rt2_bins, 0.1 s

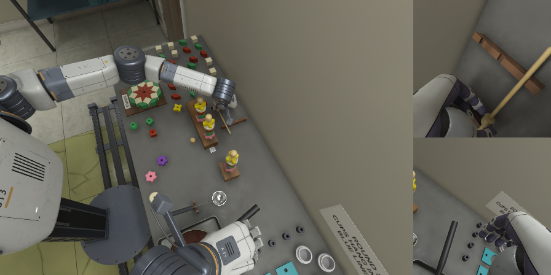R 574 -199 278, 0 0 -100, 98 20 0, 70, tips 15 5 124, 21 89 126, 4 90 126, -12 90 121, -28 92 108. L 674 312 26, -45 35 -82, -89 -19 41, 9, tips 15 -30 124, 15 -65 126, 6 -43 74, -10 -40 66, -21 -39 59. Camera 536 -194 773, 7 44 -89, 98 -18 -1

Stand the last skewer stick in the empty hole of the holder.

0 128 128 128 128 128 128 69 128 128 128 128 128 128 128 128 128 128 128 128 128 128 128 127 128 128 128 128 128 243 128 128 128 129 130 128 128 128 128 128 128 128 128 128 128
